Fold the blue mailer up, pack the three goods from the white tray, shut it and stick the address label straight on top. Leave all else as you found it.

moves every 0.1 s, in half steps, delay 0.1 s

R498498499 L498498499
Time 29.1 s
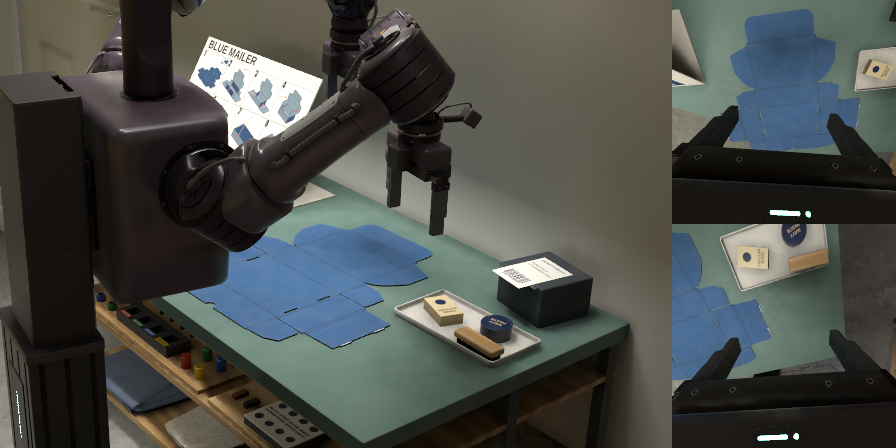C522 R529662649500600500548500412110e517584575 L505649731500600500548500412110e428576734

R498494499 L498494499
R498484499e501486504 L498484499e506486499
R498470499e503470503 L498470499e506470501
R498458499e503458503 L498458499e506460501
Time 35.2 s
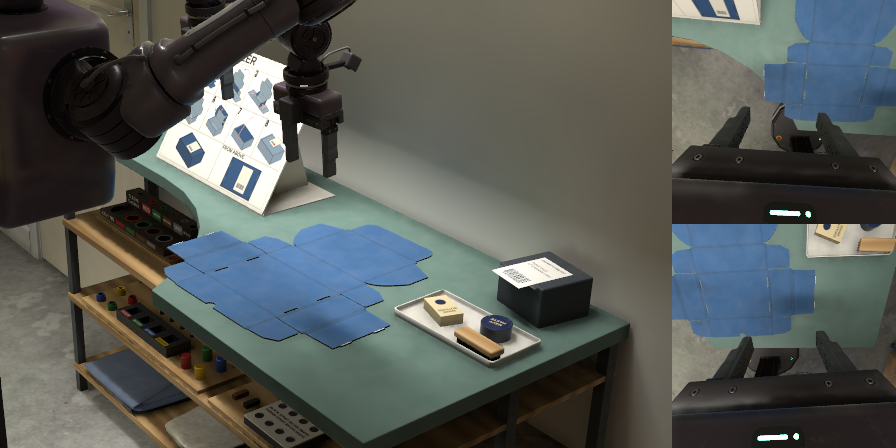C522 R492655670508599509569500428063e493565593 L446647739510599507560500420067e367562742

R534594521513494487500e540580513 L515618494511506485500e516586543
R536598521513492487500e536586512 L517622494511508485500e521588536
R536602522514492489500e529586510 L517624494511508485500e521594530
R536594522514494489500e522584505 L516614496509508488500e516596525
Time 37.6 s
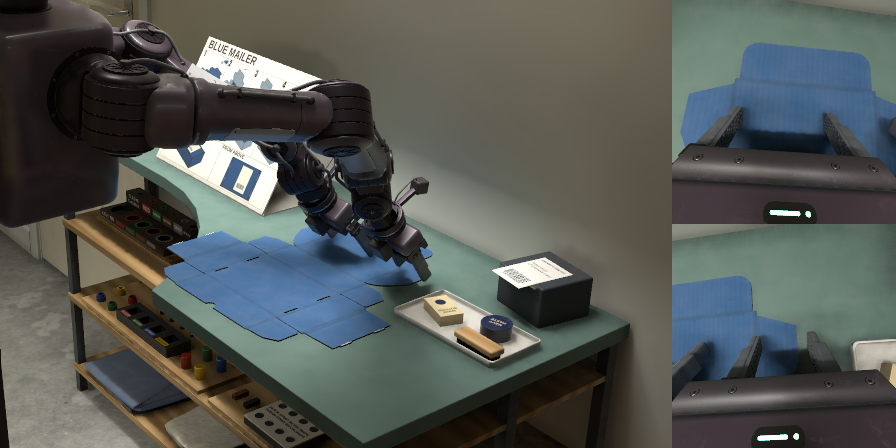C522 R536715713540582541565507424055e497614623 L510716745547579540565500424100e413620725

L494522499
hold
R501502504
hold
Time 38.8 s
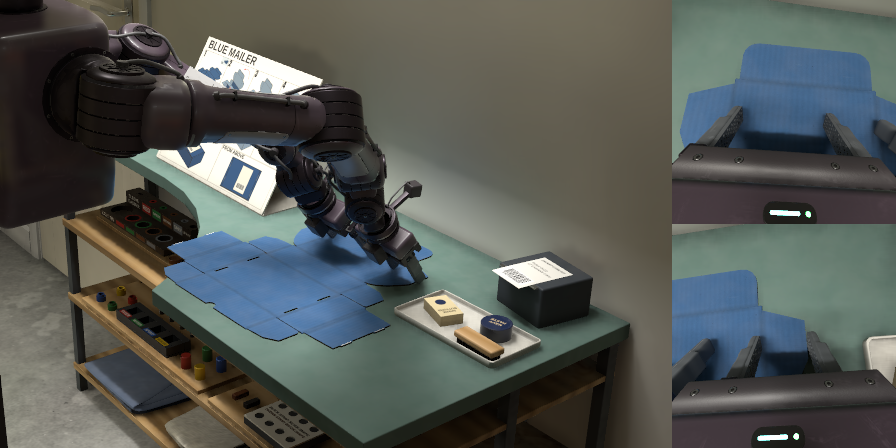C522 R534716715541582541564506423056e495616625 L510716745548578541565500424100e413621725

R488492511
R489486513
R487482513
R485476514
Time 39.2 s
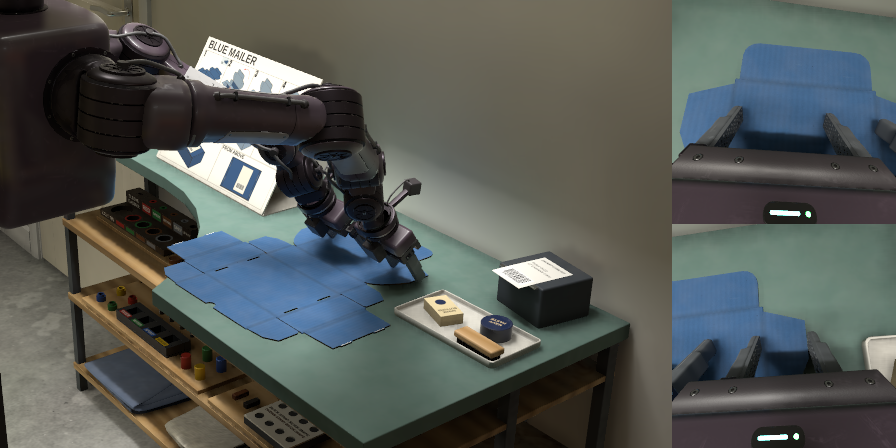C522 R534715715541582540564506423056e496615625 L510716745548578541565500424100e413621725

R483474516e499482506
R480474521
R477472524
R472472529
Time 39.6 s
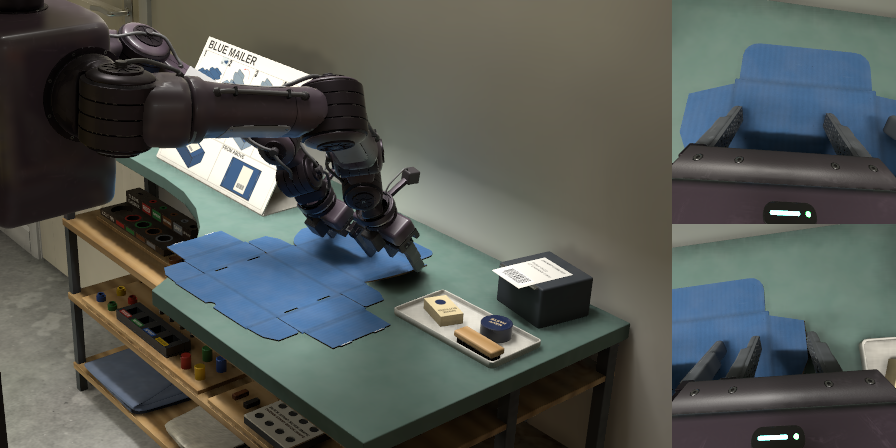C522 R533708717541582540564505423056e496611626 L510716745548578541565500424100e413621725

R471478527
R488498509
R507518488
R511520485
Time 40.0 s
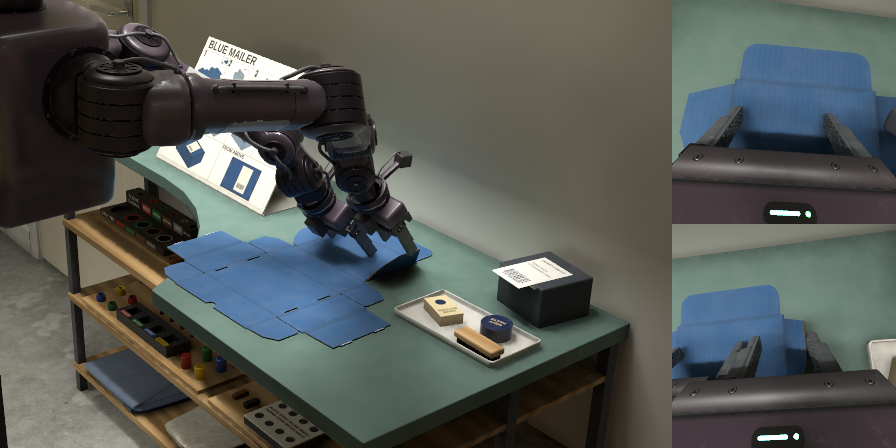C522 R532706718541582541564506424056e496610626 L510716745548578541565500424100e413621725

R501508496
hold
hold
R514508480518500516500 L483494488497500505490
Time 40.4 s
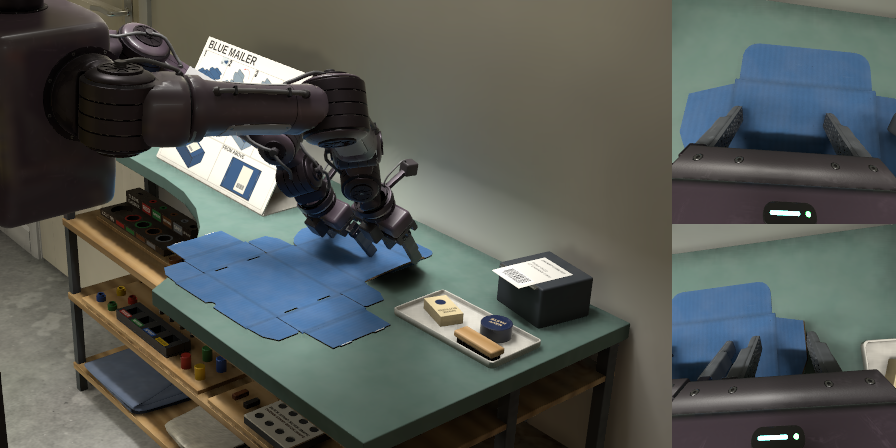C522 R532707717541582541564506424056e496611625 L510716745548578541565500424100e413621725

R530512462533500529500e532518415 L469472472494500508500
R526508463533500529500e524520425 L448464444488502511500e479462534
R506496480530500524500e511520450 L424472419485502516500e477466532
R495494489525500521500 L405482407484500520500e477480526
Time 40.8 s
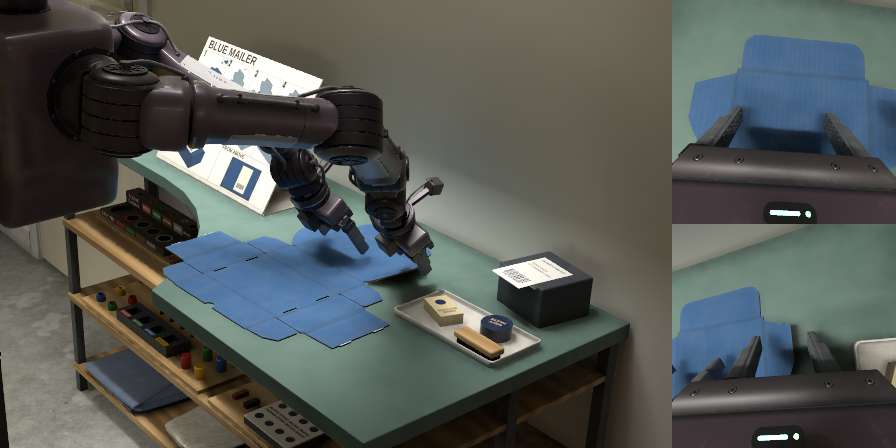C522 R537709712526577558561533428055e501614609 L502712736543583535564500423091e408614732

R494498493523500521500 L398490406482500521500e478490521
R499500496521500518500 L401504410482500521500e485498514
R499504496518500514500 L405516415484498520500e488508509
R498502499515500513500 L403520416484500520500e487516507
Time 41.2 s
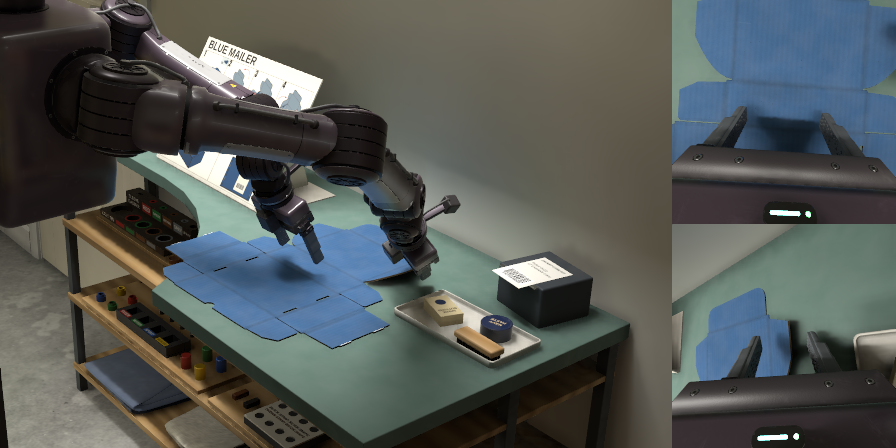C522 R537709711516570570554553435055e501618602 L481711717530592525564500423090e404613737

R498500499513500511500 L408522421484500518500e489520505
R494502499510500508500 L439524450
R494502501 L478526483e497526497
R499500502502500501500 L496522499499500502500e497530495
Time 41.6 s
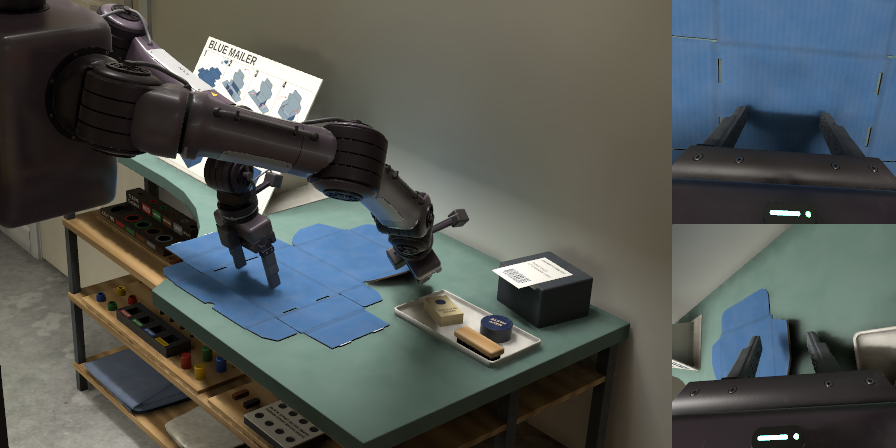C522 R536710710511564576550562440055e501621601 L465716704521596517564500423090e402617737

R498500500 L498514500e495524497
L499514502
hold
hold
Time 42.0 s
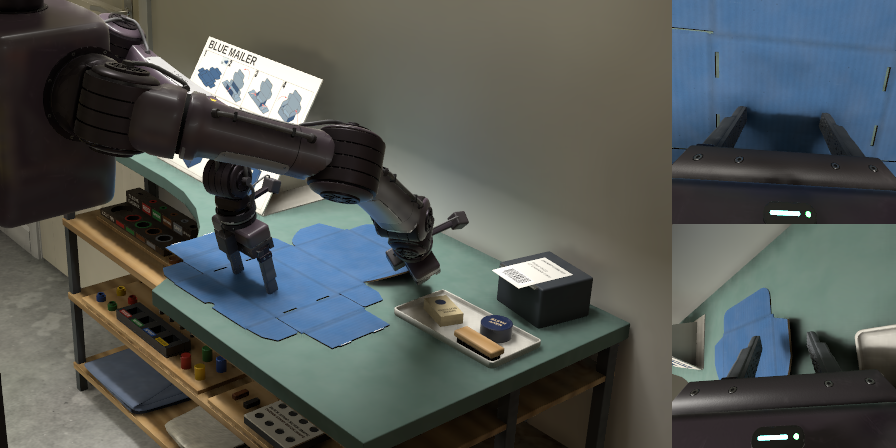C522 R536710710511564576550563441055e501622601 L465717704520597517564500424090e401619737

R489500515505498503500
R480498527508496506500
R480496529508498508500
R484492526509500504491
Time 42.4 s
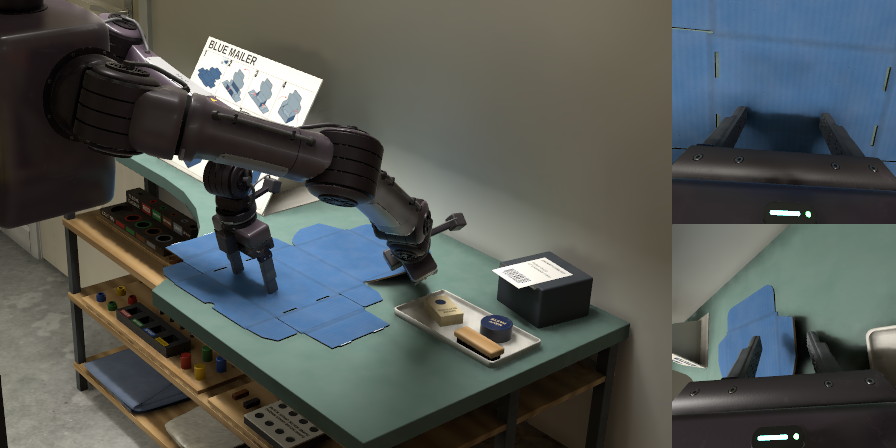C522 R534710714507561579549567444055e500624603 L465717704520597517564500424090e401619737

R489494513513496495500
R493488506522490487469 L498514500
R494482501526486490500
R489474498530482497500
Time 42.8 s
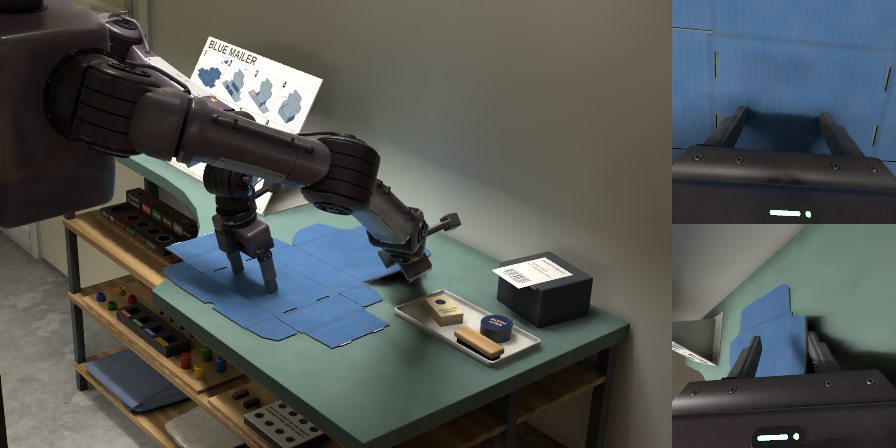C522 R532708717506550586554571455047e499628601 L465717704520597517564500424090e401619737

R485468499531480501500
R483466498531480499487
R475458489526478488500
R464448479523476474500e507486478
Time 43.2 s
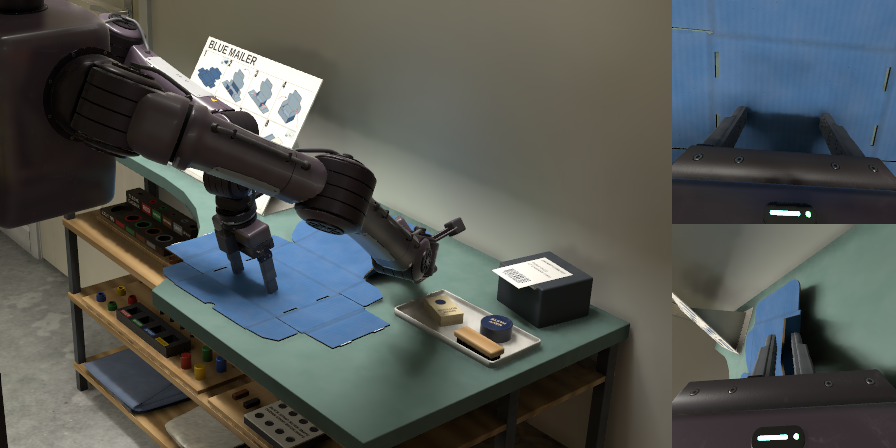C522 R530702716494530595561577479014e497632598 L465717704520597517565500424090e401619737

R459442475521476468500
R457444473519476467500
R454452472510478463500
R452458468499482461500
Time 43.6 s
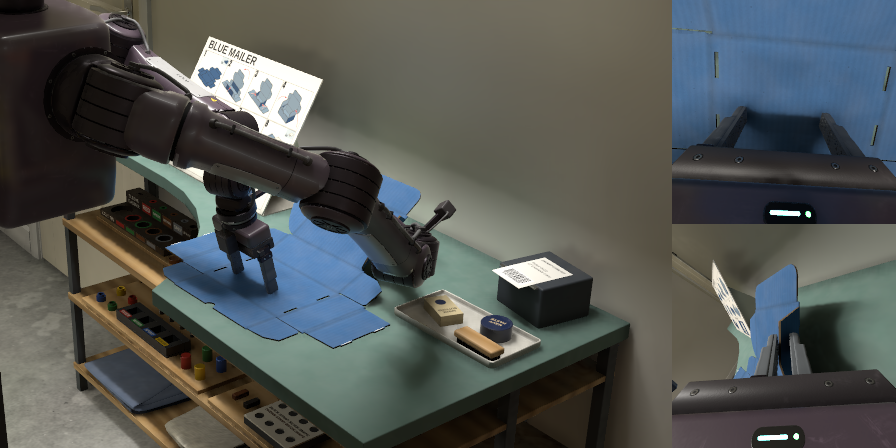C522 R522690710484520597580560500013e500625590 L465717704520597517565500424090e401619737

R449464467495484462500
R451468466494484464493
R468480479495490479493
R487492495498496492493
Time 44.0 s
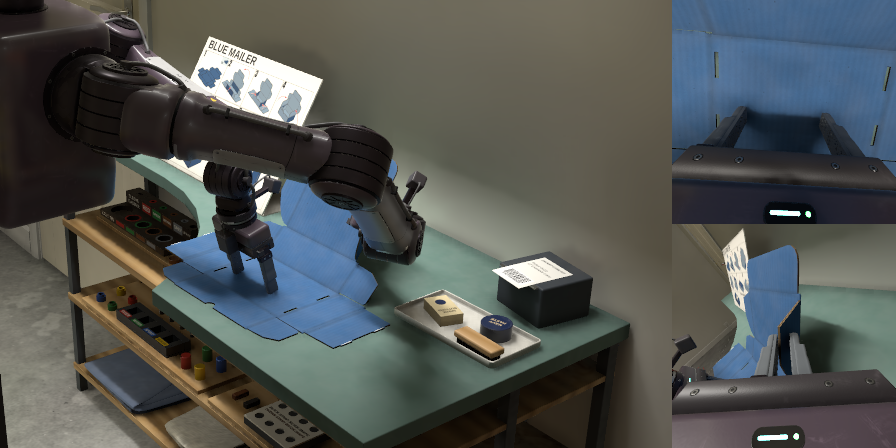C522 R513683702481529594593537507013e502613581 L465717704520597517565500424090e401619737

hold
hold
hold
hold
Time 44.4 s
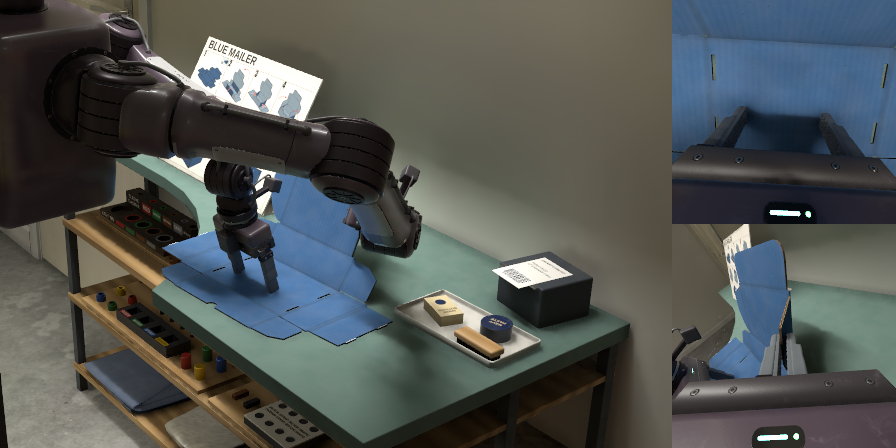C522 R513683702482530594593535507006e502613581 L466717705520596517565500424089e401619737

hold
hold
hold
hold
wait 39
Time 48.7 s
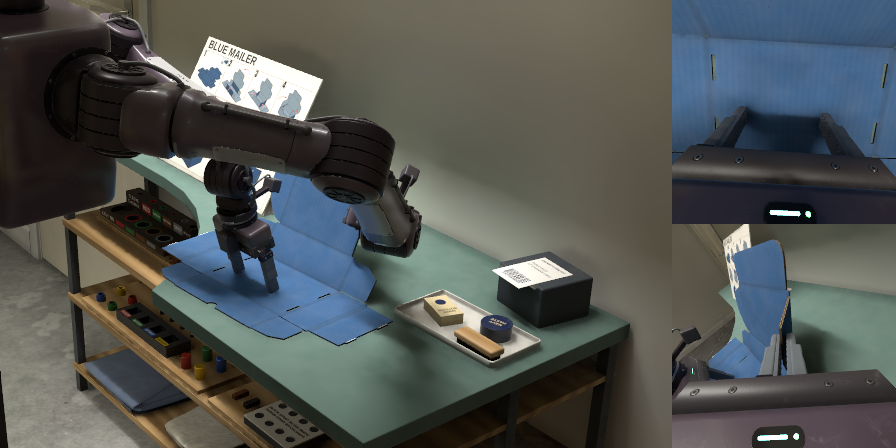C522 R513682702482530594593535507006e502613581 L466717705520596517565500424089e401619737

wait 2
R463492480512506483500
R434486456523514466500e484518438
R426492445525510467500
R433504450521502475500
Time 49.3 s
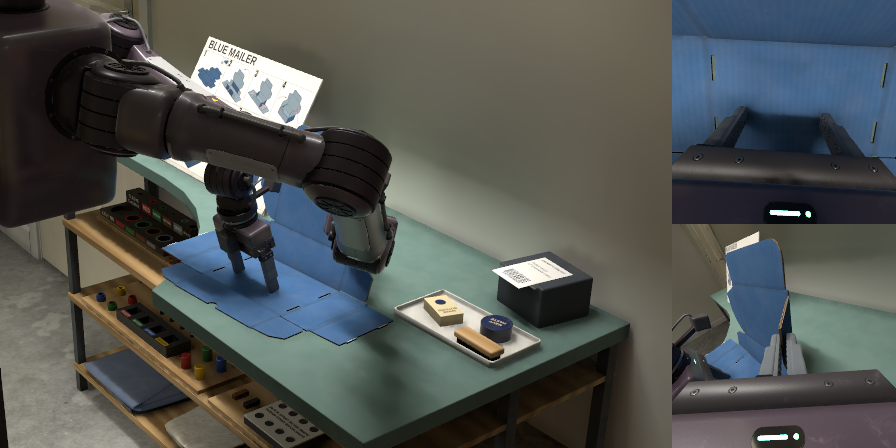C522 R504680694494519598599515503006e499615571 L466717705520596518565500424089e401619737

R444516462513498485500
R452524468508496492500e490524484
R454532472507496494500e490530490
R457540473506496492500
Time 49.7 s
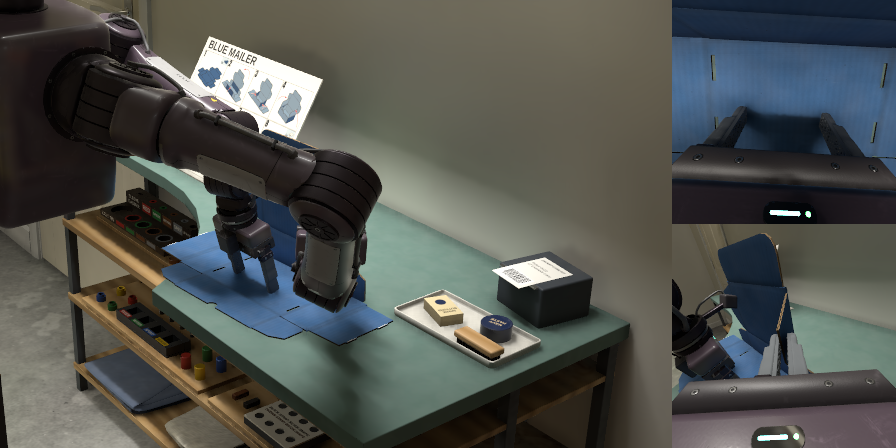C522 R495683686497509600600503503008e496621566 L466717705520596518565500424089e401619737

R460546476504496493500
R465550483503496495495
R475540491
R488526503493494506500
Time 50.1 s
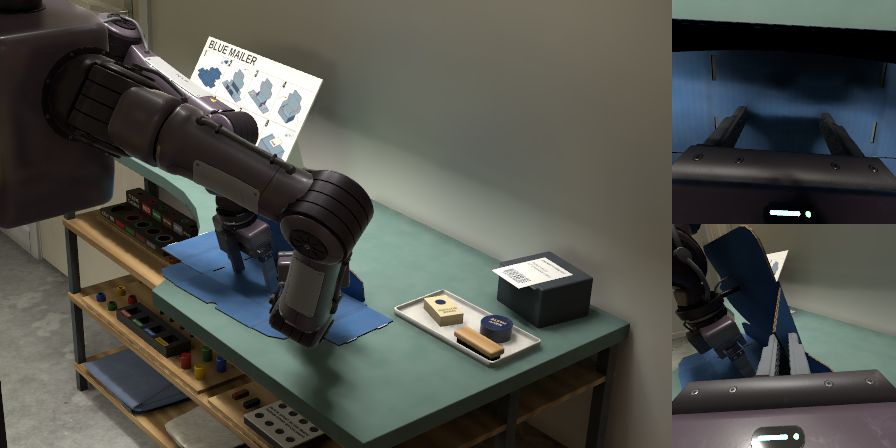C522 R490688681498502600600494502011e494627567 L466717705520596518565500424089e401619737

R506504519487490513500
R522488532482488519500
R527476539480486521500
R526472541481484525495
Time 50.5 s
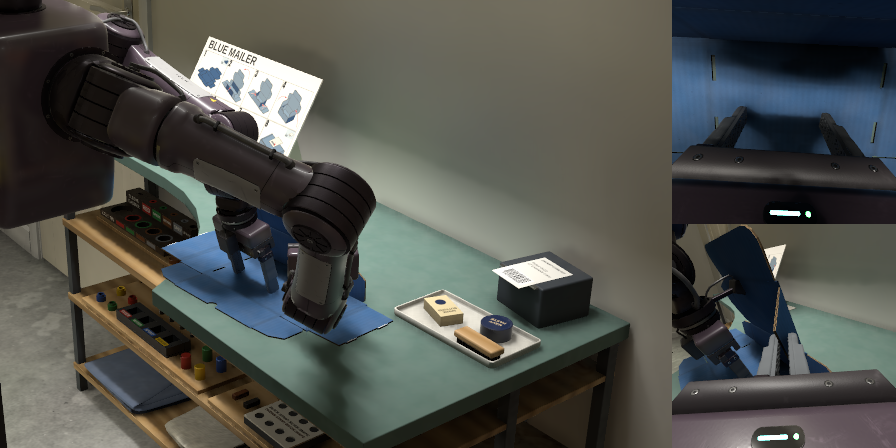C522 R496684686494510599600502506008e496621566 L466717705520596518565500424089e401619737

R529482547479482532500
R537492553476484538500e519482547
R540498557473486541500e522482561
R540502557475486541524
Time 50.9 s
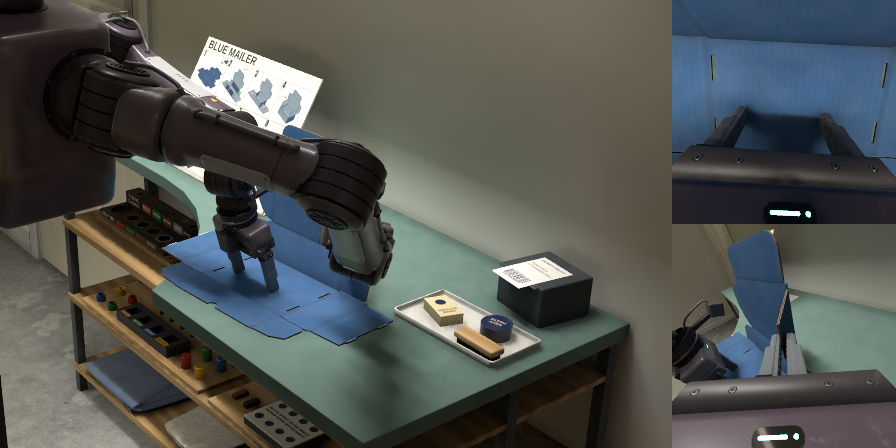C522 R507682695482524595596526511006e500615573 L466717705520596517565500424089e401619738

R538506551482492539500
R543510533489502531500
R532502495494504518500
R522492460497502507500
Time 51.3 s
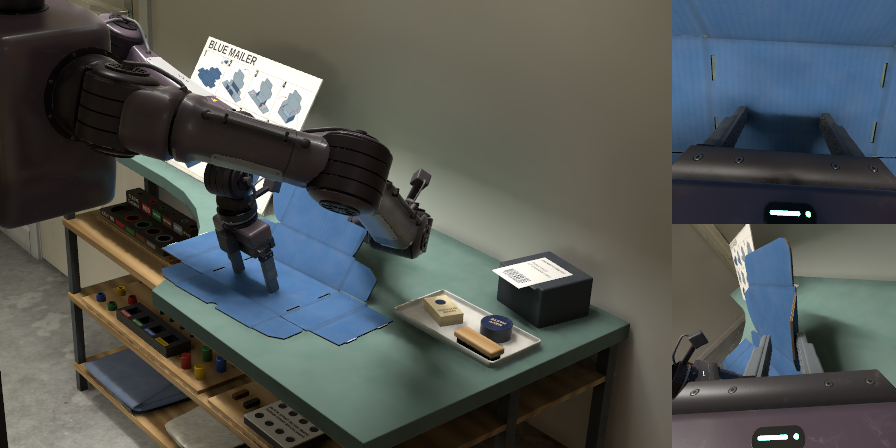C522 R515683702474528592587548510030e501617581 L466717705520596517565500424089e401619737

R518486445499502502500
R515490447499500502500
R507494468
hold
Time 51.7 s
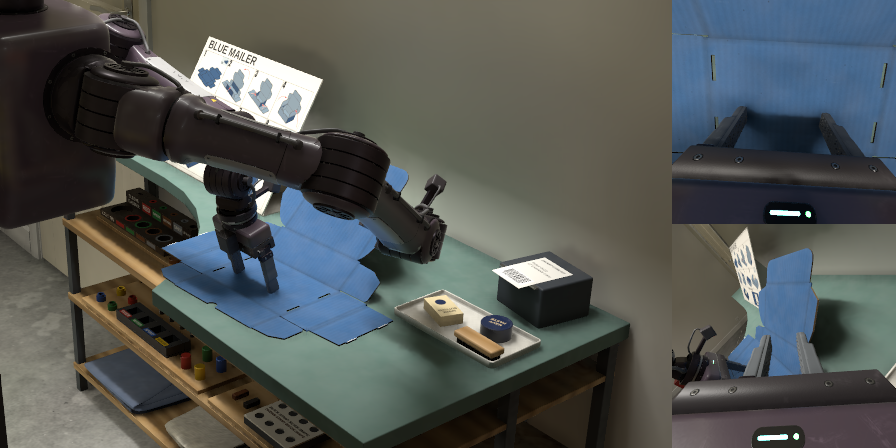C522 R518681691474528592586550509030e500615573 L466717705520596518565500424089e401619737

hold
hold
R521510522505508511506
R543520543509514522500
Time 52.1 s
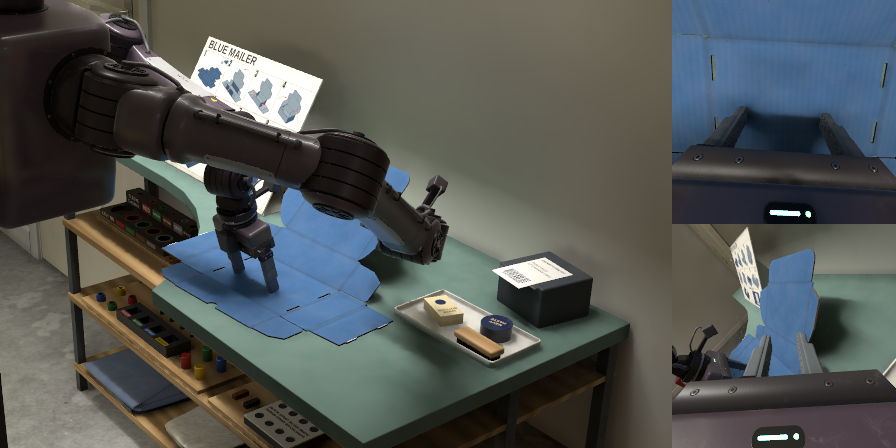C522 R520682693475526593585552508030e500617575 L466717705520596518565500424089e401619737

R547524553510516526500
R543522554510514524500
R514522552506510515500e490548562
R485524553e492530555
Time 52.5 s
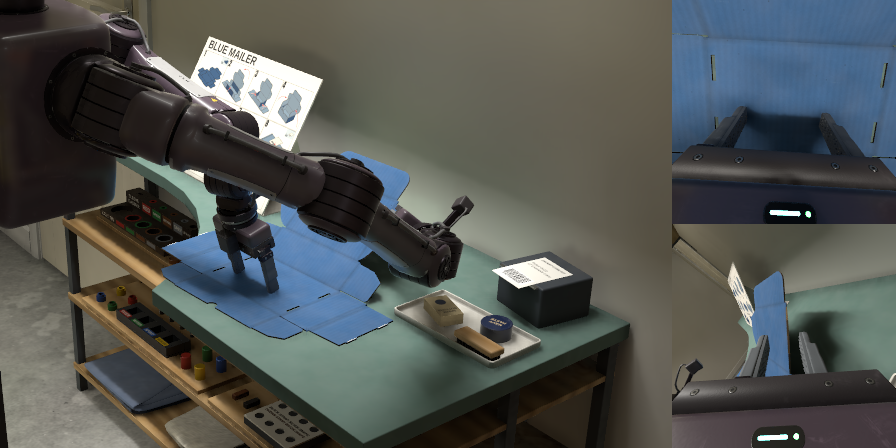C522 R529687704480516597576565504036e498630587 L466717705520596517565500424089e401619737

R472522558e492524555
R472522556501500498477
R471504527504498489500
R470484495505494476500
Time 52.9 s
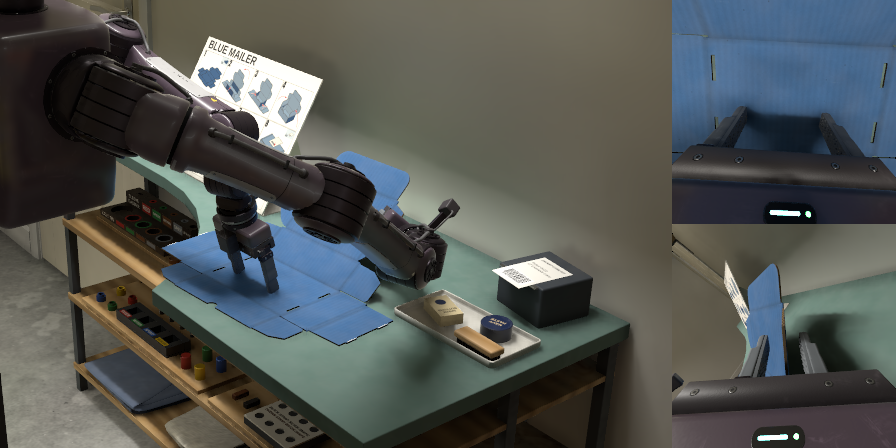C522 R523691715480516597578563506034e497633595 L466717705520596517565500424089e401619737

R467470475501490469500
R462468468492488467500
R459468466488488468500
R462472468489488470500
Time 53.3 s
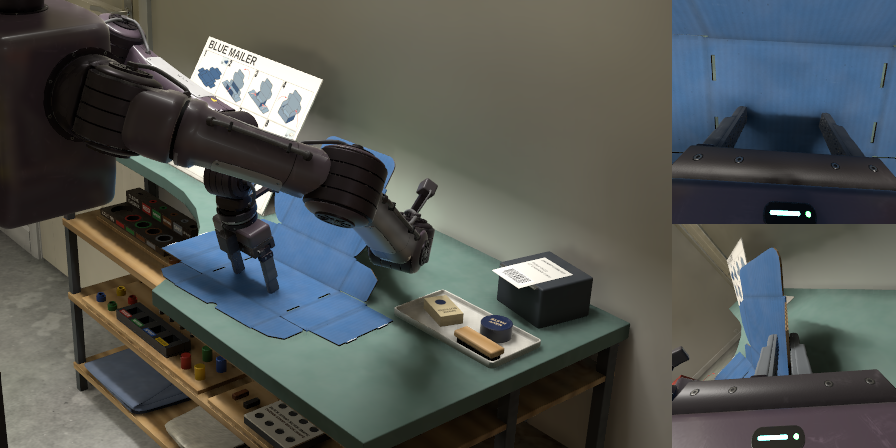C522 R515685708478524594590543510013e501621586 L466717705520596517565500424089e401619737

R477482481494490481500
R490494494
hold
R498500500500500500487
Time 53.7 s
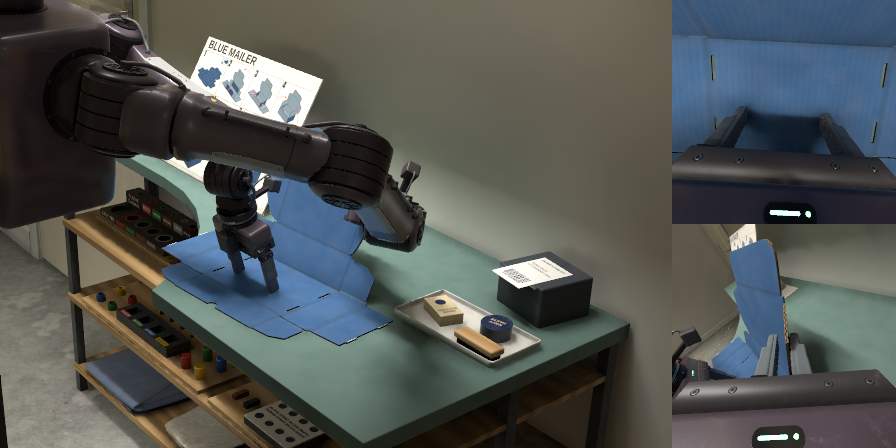C522 R513683705476529593593535513013e502616583 L466717705520596517565500424089e401619737

R498498500
hold
hold
hold
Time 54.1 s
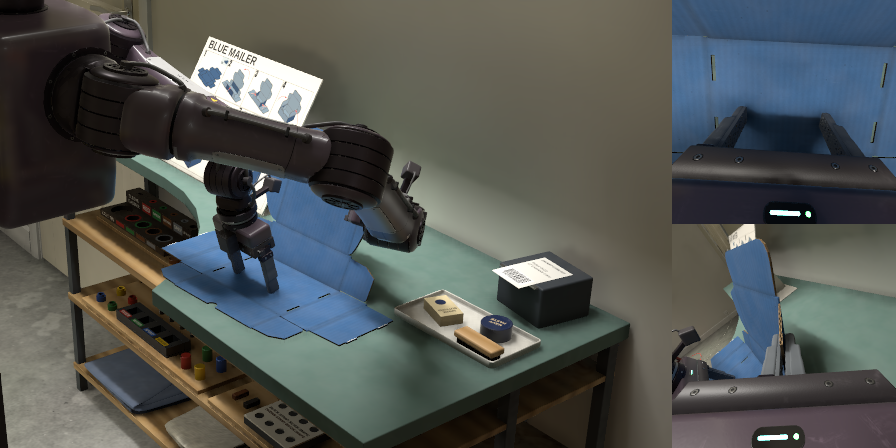C522 R513683705477530593593534512002e502616583 L466717705520596517565500424090e401619737

hold
R494498501
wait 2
R468492477513508487500e495500470
R439484450526516469500e488504441
R431492440526512471500e485516442
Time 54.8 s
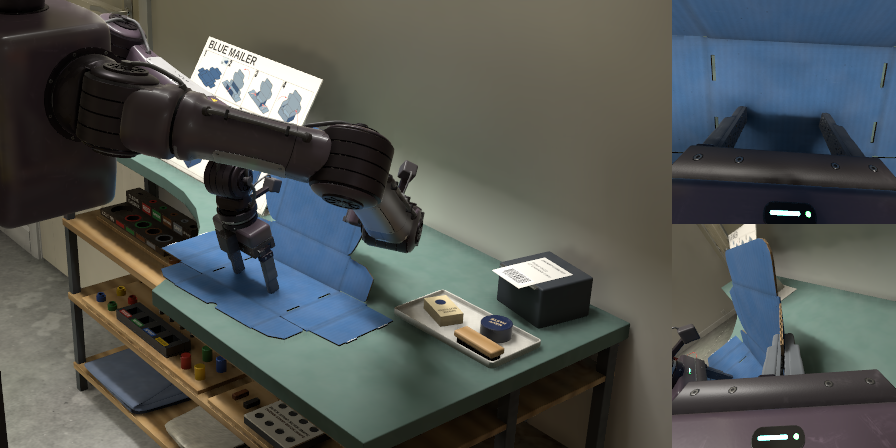C522 R509681702484526595597524510002e500615576 L466717705520596517565500424090e401619737

R436504445522502481500e488520464
R446518455514498491500
R453528464505498497500
R455538465503496497500
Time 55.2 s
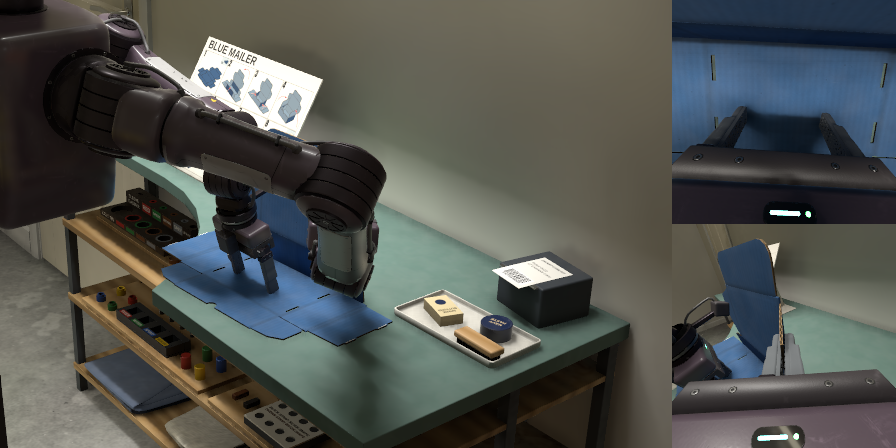C522 R499681692492510599600505507002e498619570 L466717704520596517565500424090e401619737

R457548467503496495500
R463556474503498495500
R473556482503498497500
R484544493
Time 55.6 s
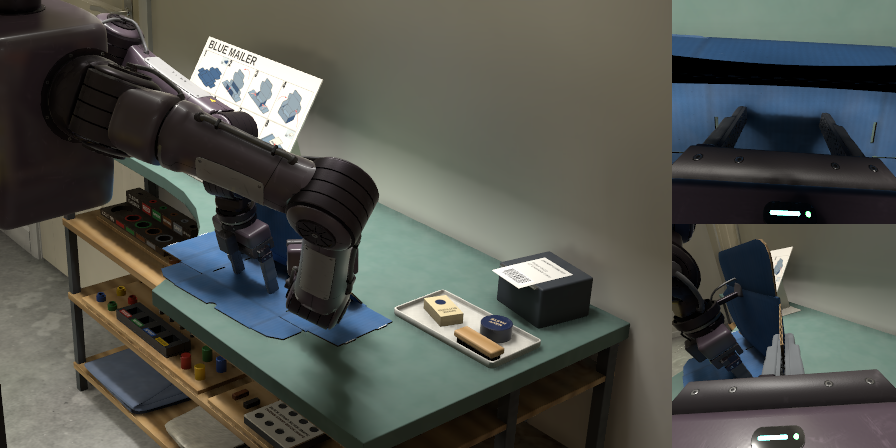C522 R491686684491503600599494509002e496625569 L466717704521596518565500424090e401620737

R495534503
R512518518487496513500
R526498533482492519500e506480499
R537482543482492521500
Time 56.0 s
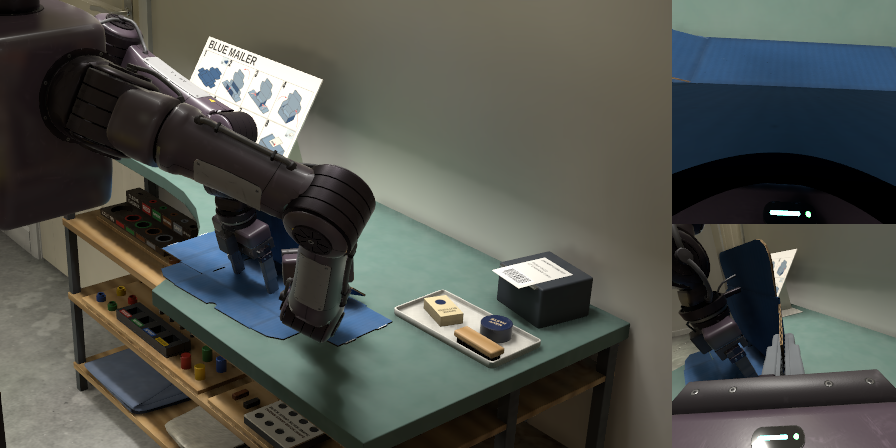C522 R492686685488507599599499512002e497622569 L466717704521596518565500424090e401620737

R539476546484492518500
R543486552481492523500
R546500555474492531500
R548508557469492534500
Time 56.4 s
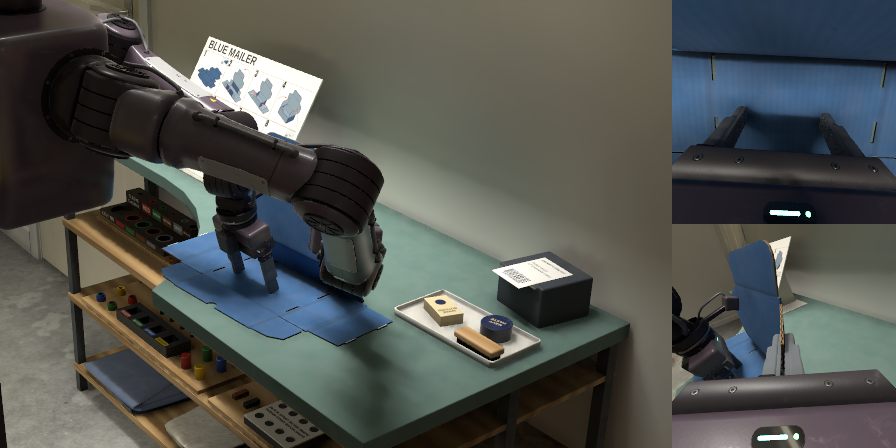C522 R502681694479518596597517518002e499617573 L466717704520596517565500424090e401619737

R546512555471494533528
R542516550477500532500
R535518537486504530500
R527508502494506520500
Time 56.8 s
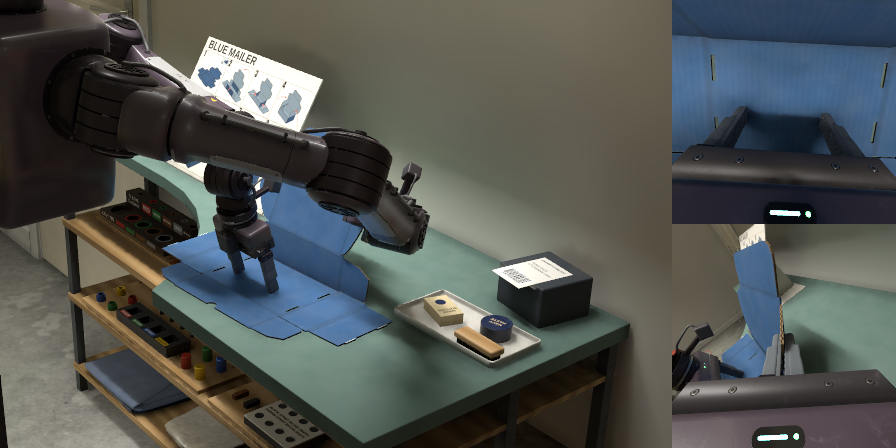C522 R513682705471529591589543515002e501619585 L466717704520597517565500424090e401619737

R521498464498504509500e498496482
R526490443499504504500e498486466
R528484442e498484464
R520488461
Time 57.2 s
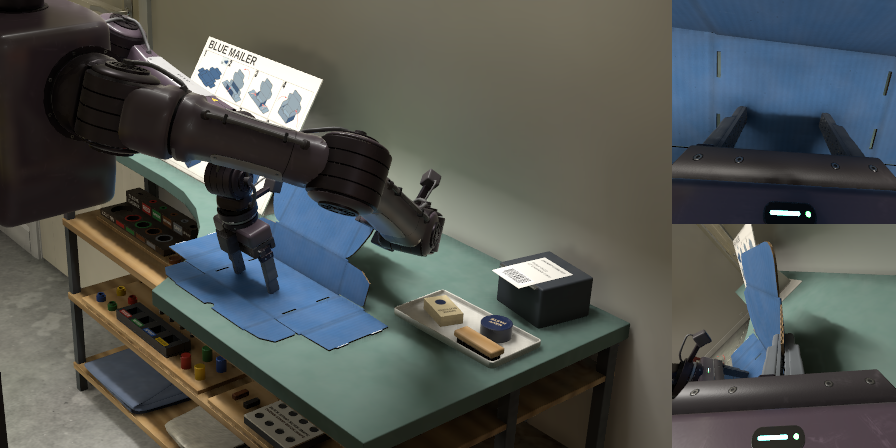C522 R516682698469528591585550513002e501617579 L466716703521596517564500423089e401619737

L492516508
R489504513500500500500 L500500502500500500500
hold
hold
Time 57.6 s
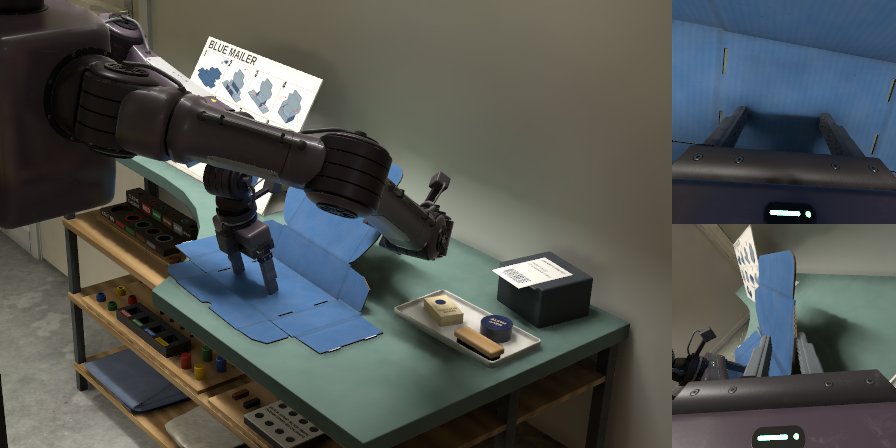C522 R518682696470528591586550513030e501617578 L466717704520597516563500423090e401619737

R500496498
hold
R500492482500500500504 L496496499
R501478444 L496488499
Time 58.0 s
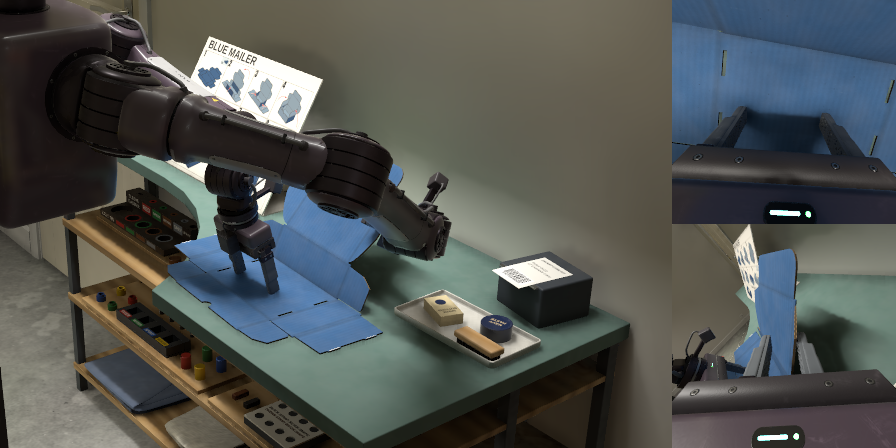C522 R518681695470528591586550512030e500616576 L466717704520597516564500423090e401619737

R494474419492494492540 L498480500
R469486419473480473540 L498480499
R449500430462472460540 L498484499500504498466
R438510445459470456500 L499488504499514496500
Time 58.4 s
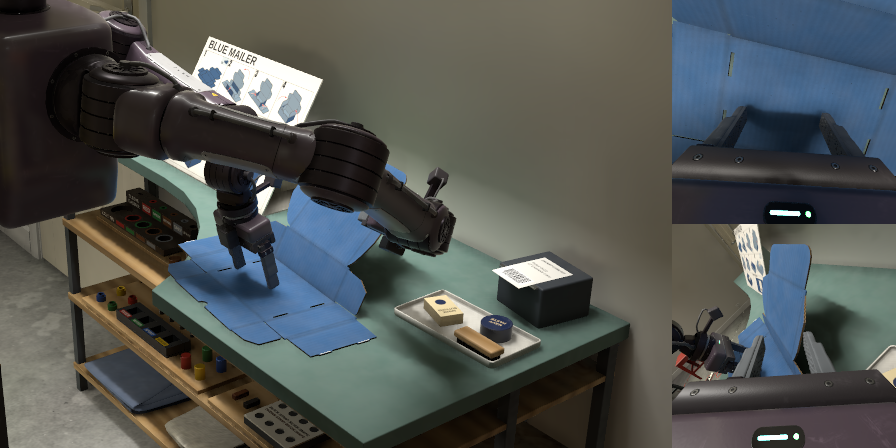C522 R514678680467543584590541514062e497604564 L466713703520597516563500423090e400618738

R427518459460472460500e497470495 L501490506500528490500
R418526476461474464500e507484511 L504490507498550484500
R411532486463474465500e515482538 L506490507497566478500e437478539
R408532493465474465500e519476557 L508490508497572476500e434476536
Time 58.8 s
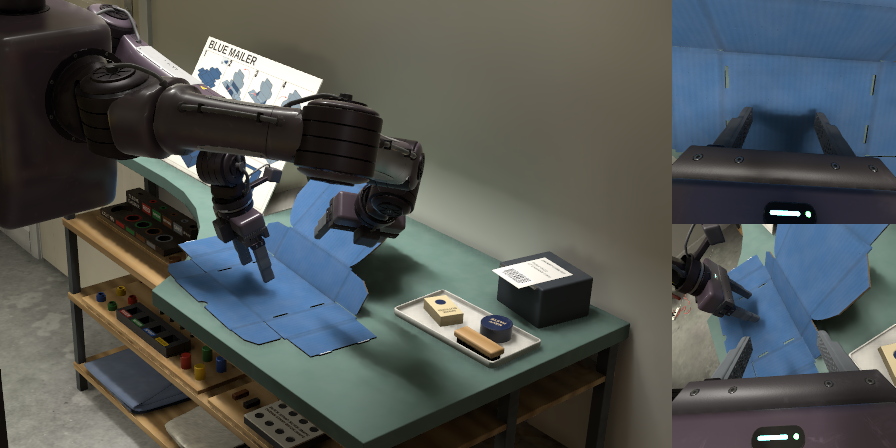C522 R498683672470573561595519524080e498599565 L467711705532594508539495408061e391614745

R408532493467476464500e521474573 L508490508496574474500e437484529
R410534492468478466500e522474594 L508490506496574474500e448488522
R415536497468478468500 L510492506497572476500
R422544510473480471500 L512498507497566478500
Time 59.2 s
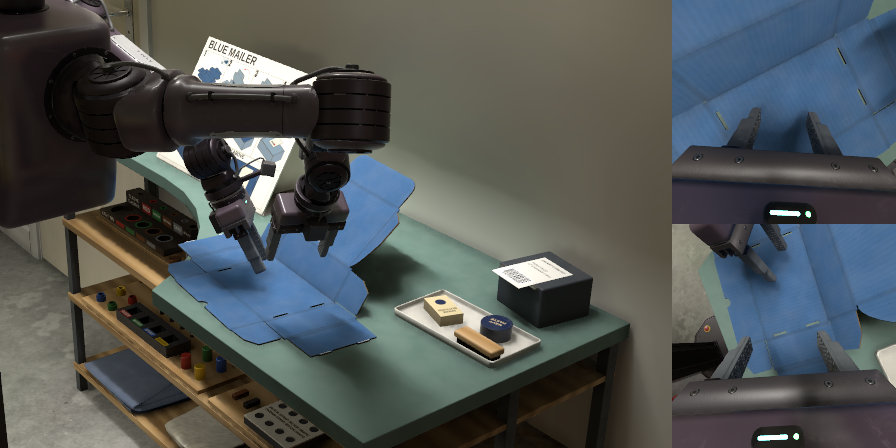C522 R479690671482592535592503538080e502593584 L469709706546587483483490402056e379611750

R427552523476484477500 L514506507497560480500
R429558529479484478500 L516510507497560480500
R428560533478484476500e461520667 L517512504497562480500e534506488
R428562533478484476500e438528668 L517510504499562478500e545504483
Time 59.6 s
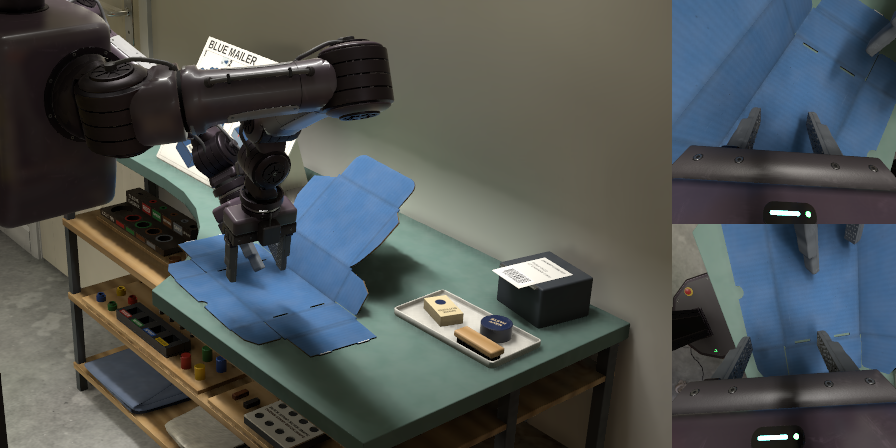C522 R464702677496599516586495550080e499596617 L473711708545579459439494421056e382612750

R437556529481486480500 L513512505500552482500
R464542514 L506522501500526490500
R490528500497498497500 L501528496500506498500
R501518494 L501526494
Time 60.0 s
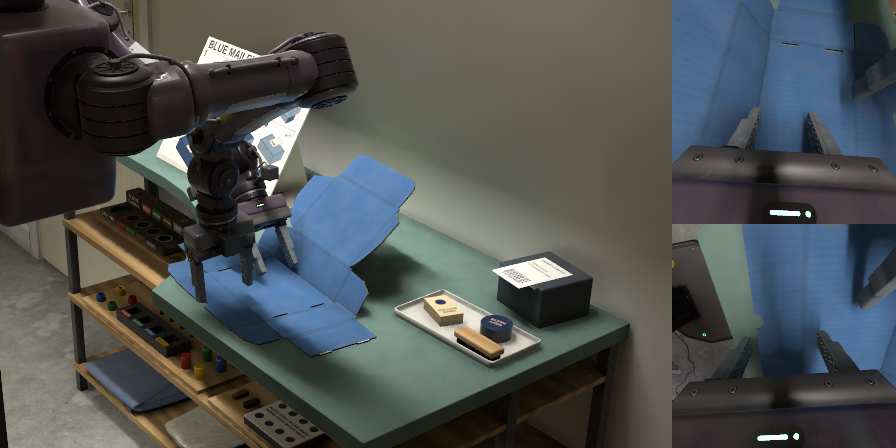C522 R453713683507600505582492557080e491602636 L475715709539574445418501443056e388614747

R501510496 L499520496
hold
R502502501 L499520496
hold
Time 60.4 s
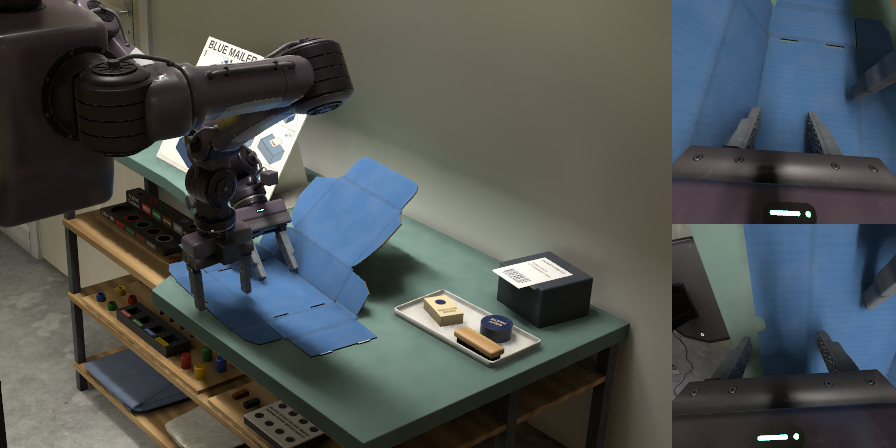C522 R453715682507600505581491557080e490603636 L476716709539573445418501443056e388615746

hold
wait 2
R503498497
hold
hold
